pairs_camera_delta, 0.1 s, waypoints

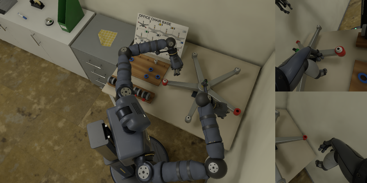R 440 115 1250, 11 46 88, 99 0 -12, 35, tips 15 22 124, 24 72 126, 7 72 126, -10 40 66, -21 39 60. L 263 -145 1622, 11 46 88, -37 -80 47, 36, tips 15 -22 124, 24 -72 126, 6 -72 125, -10 -40 66, -21 -39 60. Base. Camera 2300, -11 -46 -88

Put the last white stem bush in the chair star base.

R: position x=+0 y=+0 z=+0 rotation rx=-0.2 ry=-0.4 rz=-0.1 grip=-1 thumb thumb_x=+0 thumb_y=-1 thumb_z=+0 middle middle_x=+0 middle_y=+1 middle_z=+0 ring ring_x=+0 ring_y=+0 ring_z=+0 little little_x=+0 little_y=+0 little_z=+0 | L: position x=-16 y=-23 z=+21 rotation rx=+0.3 ry=+0.5 rz=+1.1 thumb thumb_x=+0 thumb_y=+0 thumb_z=+0 index index_x=+0 index_y=+0 index_z=+0 middle middle_x=+0 middle_y=+0 middle_z=+0 ring ring_x=+0 ring_y=+0 ring_z=+0 little little_x=-1 little_y=-1 little_z=-1 | base forward=+0 left=+0 turn_left=+0.0
